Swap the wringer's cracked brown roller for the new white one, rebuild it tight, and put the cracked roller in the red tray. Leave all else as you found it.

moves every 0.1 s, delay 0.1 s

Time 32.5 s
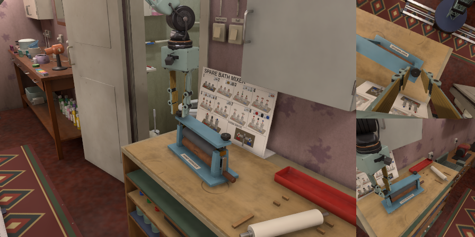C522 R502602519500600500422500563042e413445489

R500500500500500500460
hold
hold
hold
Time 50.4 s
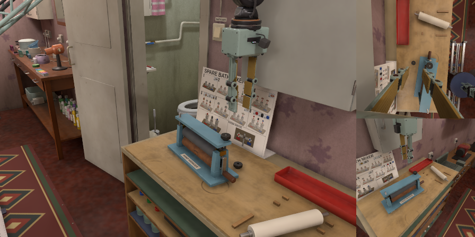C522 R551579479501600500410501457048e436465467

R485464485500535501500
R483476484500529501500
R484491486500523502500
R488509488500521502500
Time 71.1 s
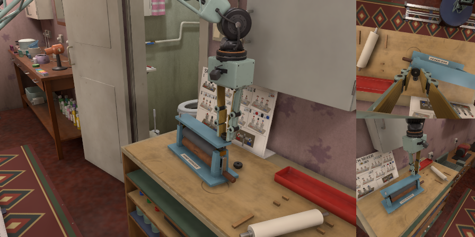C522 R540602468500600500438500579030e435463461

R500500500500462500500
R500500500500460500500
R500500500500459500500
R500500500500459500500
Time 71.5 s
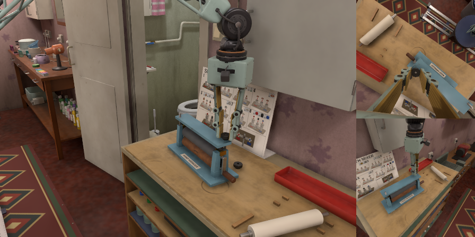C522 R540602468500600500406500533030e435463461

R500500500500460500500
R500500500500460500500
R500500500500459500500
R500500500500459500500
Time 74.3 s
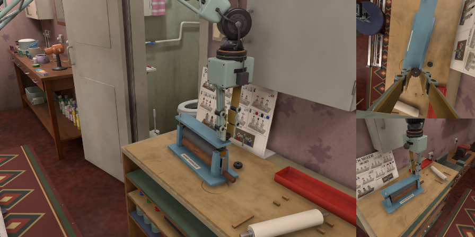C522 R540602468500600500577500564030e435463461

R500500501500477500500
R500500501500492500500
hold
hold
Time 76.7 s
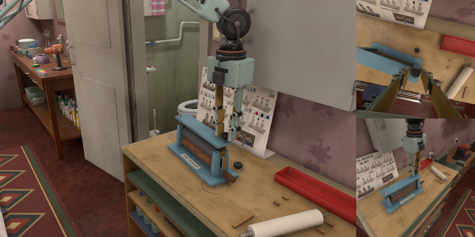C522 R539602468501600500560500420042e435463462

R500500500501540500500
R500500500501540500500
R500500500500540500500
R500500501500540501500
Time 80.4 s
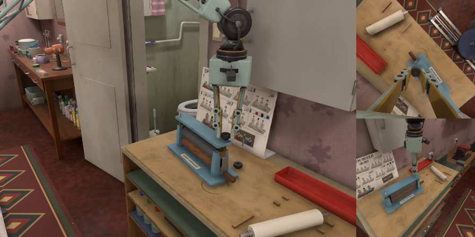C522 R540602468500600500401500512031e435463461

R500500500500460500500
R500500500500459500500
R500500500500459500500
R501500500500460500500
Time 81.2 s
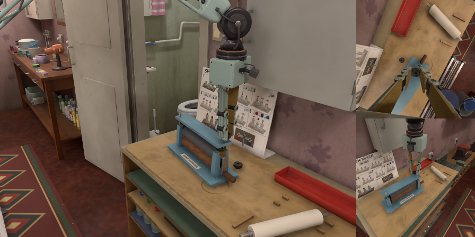C522 R539602468500600500447500415031e435463461

R501500501500460499500
R501500501500460499500
R501500501500460500500
R501500501500459500500
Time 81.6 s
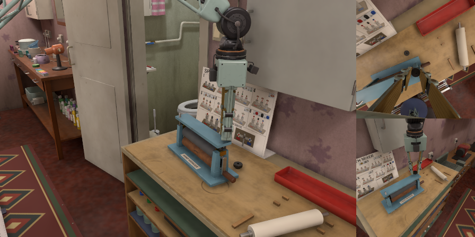C522 R539602468500600500513500401031e435463461

R501500501500459500500
R501500501500460500500
R501500501501460500500
R501500501501459499500
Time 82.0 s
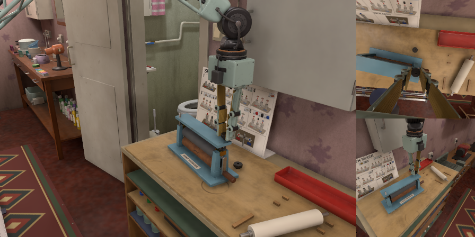C522 R539602468500600500561500421031e435463462

R501500501501459499500
R501500501500460500500
R501500501500460500500
R501500502500459500500
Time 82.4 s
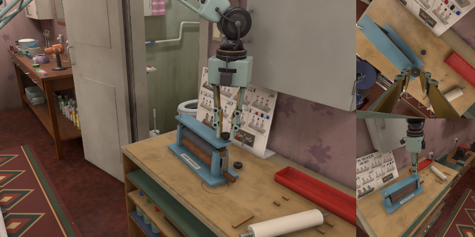C522 R539602468500600500595500470031e435463461

R500500501500459500500
R500500501500460500500
R500500501500460500500
R500500501500460500500
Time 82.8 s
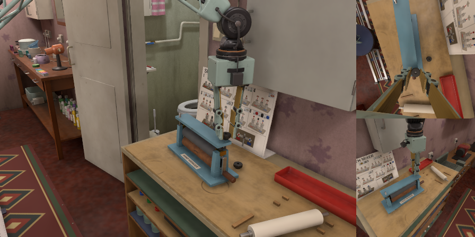C522 R540602468500600500593500537031e435463461

R500500501500459500500
R500500501500459500500
R500500501500467500500
R500500501500483500500
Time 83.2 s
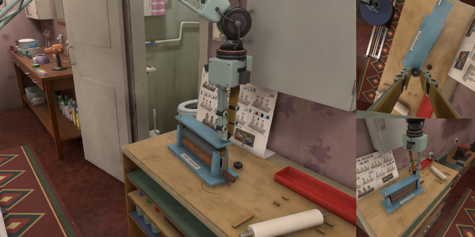C522 R540602468500600500561500579031e435463461

hold
hold
R500500501500501500511
hold
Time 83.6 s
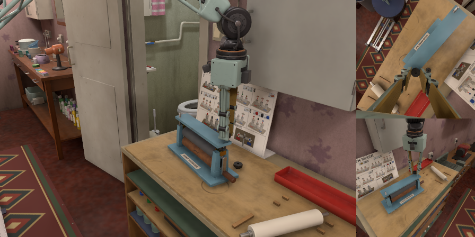C522 R540602468500600500548500588031e435463461

hold
R500500500500500500500
R500500500500502500500
R500500500500515500500
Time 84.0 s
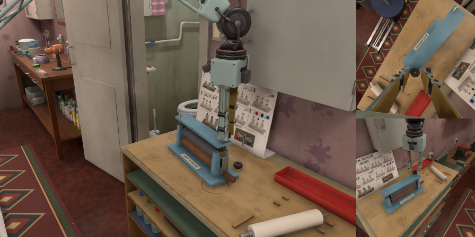C522 R540602468500600500549500587042e435463462

R500500500500531500500
R500500500500539500500
R500500500501541500500
R500500500501541500500
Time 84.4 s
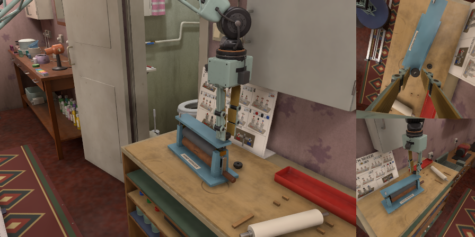C522 R540602468500600500582500557042e435463461

R500500499500540500500
R500500500500540500500
R500500500500540500500
R500500500500540500500
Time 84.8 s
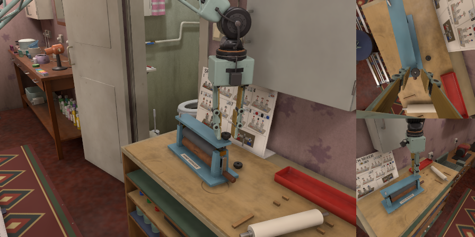C522 R540602468500600500600500507042e435463461

R500501500500541500500
R500501500500541500500
R500500500500540500500
R500500500500540500500
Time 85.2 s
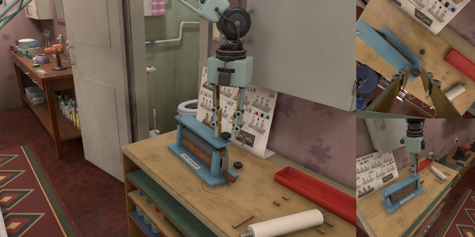C522 R540602468501600500582500443042e435463461

R500500500500541500500
R500500500501540500500
R500500500501540500500
R500500500500540500500
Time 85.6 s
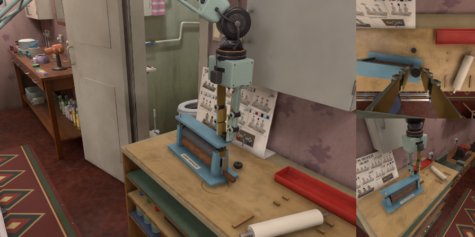C522 R540602468501600500535500406042e434463461

R500500500500540501500
R500500500500541501500
R500500500500540500500
R500500501500540500500
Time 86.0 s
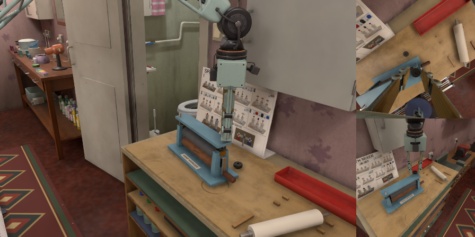C522 R540602468500600500474500403042e435463461

R500500500500540500500
R500500499500541500500
R499500500500541500500
R500500500500540500500
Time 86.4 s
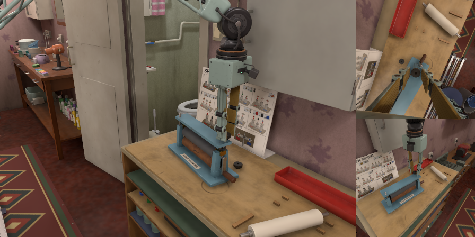C522 R540602468500600500424500435042e435463461

R500500500500540500500
R500500500500541500500
R500500500500541500500
R500501500500540500500
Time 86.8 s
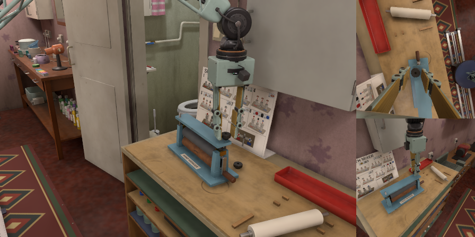C522 R539602468500600500400500490042e435463461

R500501500500540500500
R500500500500540500500
R500500500500540500500
R500500500500540500500
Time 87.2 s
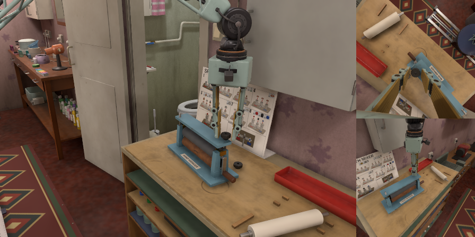C522 R540602468500600500409500542042e435463461

R500500500500537500500
R500500500500522500500
R500500500500507500500
hold
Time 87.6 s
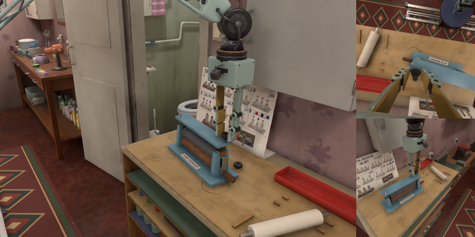C522 R539602468500600500441500580042e435463461

hold
R500500500500500499460
R500500500500500499460
R500499500500500500460
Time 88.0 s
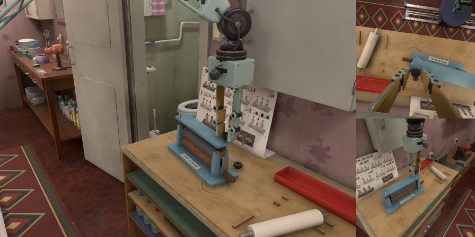C522 R539602468500600500441500581042e435463461

R500500500500500500461
hold
hold
R500500500500496500500
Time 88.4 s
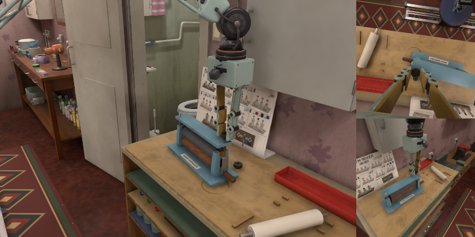C522 R539602468500600500441500580031e435463461

R500500500500481500500
R500500500500467500500
R500500500500460500500
R500500500500459500500
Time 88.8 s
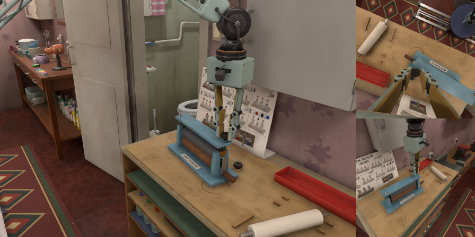C522 R539602468500600500417500556030e435463461

R500500500500460500500
R500500500500460500500
R500500500500459500500
R500500500500459500500
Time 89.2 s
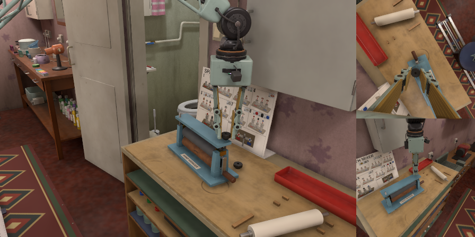C522 R539602468500600500400500499030e435463461

R500500500500460500500
R500500500499460500500
R500500500500459500500
R500500500500459500500
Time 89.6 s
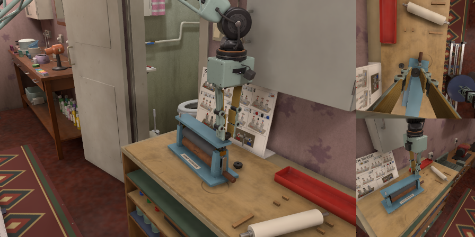C522 R539602468500600500423500436030e435463461

R500500500500460500500
R500500500500460500500
R500500500500459500500
R500500500500459500500
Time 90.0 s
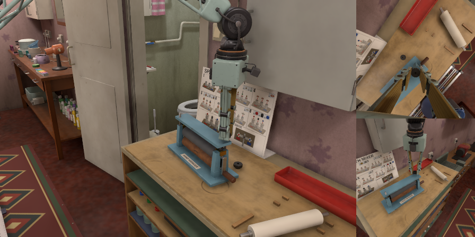C522 R540602468500600500474500403030e435463461

R500500500500460499500
R500500500500460499500
R500500500500459499500
R500500500500459500500
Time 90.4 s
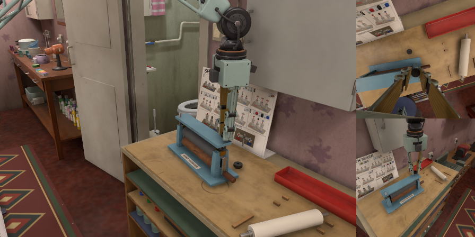C522 R539602468500600500526500403030e435463461

R500500500499460500500
R500500500499460500500
R500500500500460500500
R500499500500459500500
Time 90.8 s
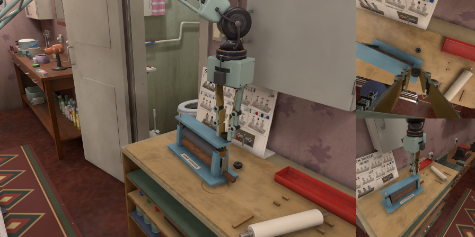C522 R539602468500600500581500441030e435463461

R500499500500459500500
R500499500500459500500
R500499500500460500500
R500499500500460500500
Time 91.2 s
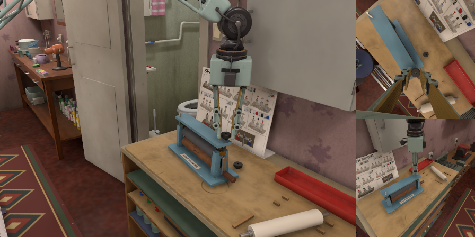C522 R539602468500600500600500498030e435463461

R500499500500459499500
R500499500500459499500
R500499500500460500500
R500498500500460500500
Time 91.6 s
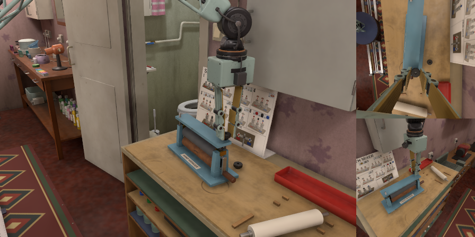C522 R539602468500600500583500556030e435463461

R500498500500460499500
R500499500500466499500
R500501500500481500500
hold
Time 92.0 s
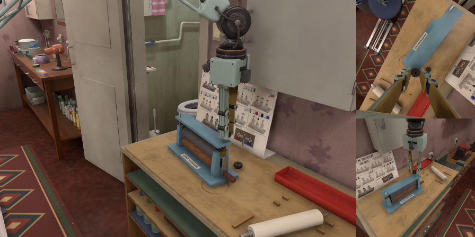C522 R540601468501600500550499587030e434462461

hold
hold
R500490500500502500500
R500480500500505500500
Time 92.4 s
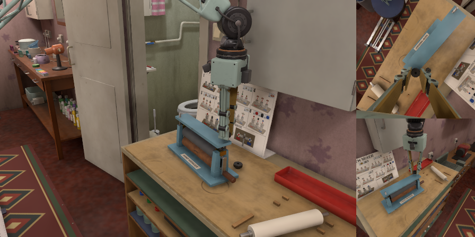C522 R540601468500600500549500587030e435463461

R501469500500516500500
R504467501500526500500
R509473502500529501500
R514486502500529501500
